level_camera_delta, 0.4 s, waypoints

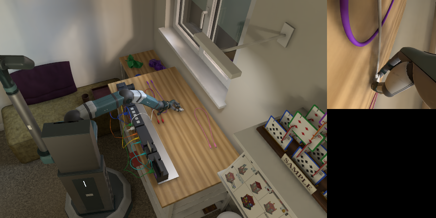R 194 1557 1379, 81 57 -12, 14 0 99, 7, tips 16 30 124, 16 60 125, 6 45 64. Base. Camera 2351, 3 75 66, 100 -4 0

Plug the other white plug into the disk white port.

R482453509500497500493t502517495i503482493m500500500 B500500500
